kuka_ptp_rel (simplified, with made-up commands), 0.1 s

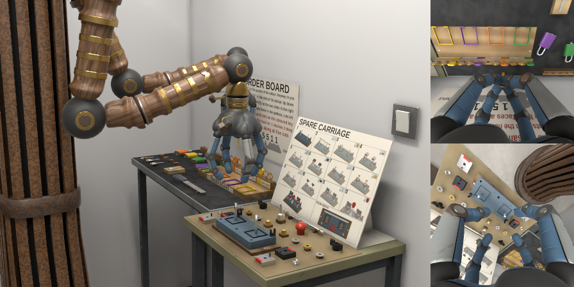R joints 13 -19 -1 130 0 -111 -97, 374 -304 184, 0 0 -100, 10 100 0, 78, tips 0 -49 179, 49 0 179, 0 48 179, -48 0 179. L joints -5 17 -3 90 0 -104 -38, 665 175 173, 4 0 -100, -70 71 -3, 2, tips 0 11 177, 11 1 177, -1 -11 178, -12 0 177. Torso joints 679. Base. Camera -354 -1538 598, 46 86 -23, 88 -47 0

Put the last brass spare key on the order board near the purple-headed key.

R: GRIP(78.4)
L: PTP_REL {A1 -1.04, A2 0.01, A3 -0.48, A4 -1.39, A5 0.05, A6 1.09, A7 1.55}
L: GRIP(0.0)
L: SET_middle({middle_x 1.1, middle_y 1.0, middle_z 0.0})
L: SET_ring({ring_x 0.0, ring_y 1.1, ring_z 0.1})
